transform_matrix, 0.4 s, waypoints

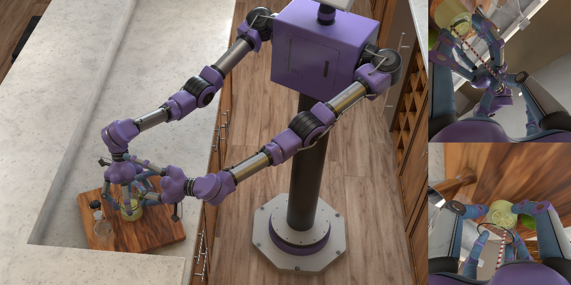R 851 -306 93, 29 29 -91, -70 71 0, 73, tips 0 -46 178, 48 0 178, 0 47 178, -52 0 179. L 832 -254 236, 29 -94 -17, 95 30 -3, 1, tips 0 10 179, 122 0 174, 0 -11 179, -122 0 174. Camera 1589 645 1605, -55 -42 -72, -57 82 -4
right matrix: -0.649 -0.705 0.285 0.851 -0.645 0.709 0.286 -0.306 -0.404 0.002 -0.915 0.093; gripper: 0.073; thumb: 0.000 -0.046 0.178; index: 0.048 0.000 0.178; middle: 0.000 0.047 0.178; ring: -0.052 0.000 0.179
left matrix: -0.084 0.953 0.290 0.832 0.153 0.300 -0.942 -0.254 -0.985 -0.035 -0.171 0.236; gripper: 0.001; thumb: 0.000 0.010 0.179; index: 0.122 0.000 0.174; middle: 0.000 -0.011 0.179; ring: -0.122 0.000 0.174

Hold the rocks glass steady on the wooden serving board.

right matrix: -0.649 -0.705 0.287 0.851 -0.643 0.709 0.289 -0.306 -0.407 0.003 -0.913 0.093; gripper: 0.059; thumb: 0.000 -0.038 0.176; index: 0.035 0.000 0.175; middle: 0.000 0.035 0.175; ring: -0.038 0.000 0.175
left gripper: 0.004; thumb: 0.000 0.012 0.179; middle: 0.000 -0.013 0.179
